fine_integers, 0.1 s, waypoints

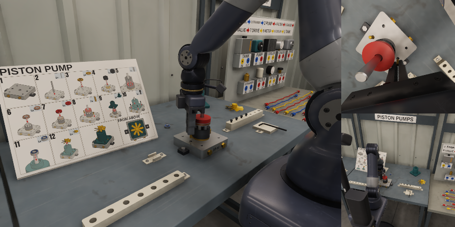R 408 58 70, 0 0 -100, -86 50 0, 6. Base. Camera -19 519 352, 70 -62 -34, -66 -75 1
40781,5837,7018,-15643,27195,40,643,0,0,0

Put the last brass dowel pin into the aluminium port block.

40781,5837,6218,-15524,27233,23,0,-5,36,1
